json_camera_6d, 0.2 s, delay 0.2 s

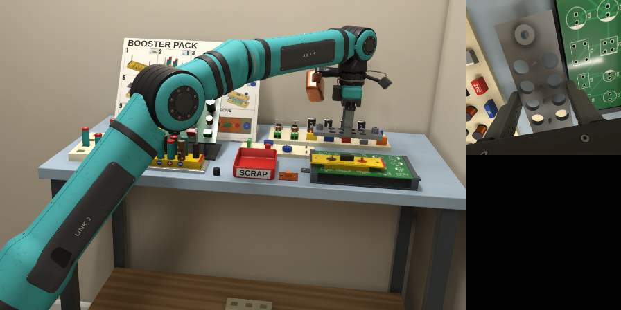R 299 -68 1434, -3 95 32, -13 31 -94, 59. Camera 1312, 3 -95 -32
{"arm": {"position": [0.299, -0.068, 1.434], "rotation": [0.991, 0.072, -0.111, -0.128, 0.311, -0.942], "gripper": 0.059}}

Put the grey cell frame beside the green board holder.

{"arm": {"position": [0.316, -0.025, 1.462], "rotation": [0.991, 0.068, -0.112, -0.128, 0.314, -0.941], "gripper": 0.049}}
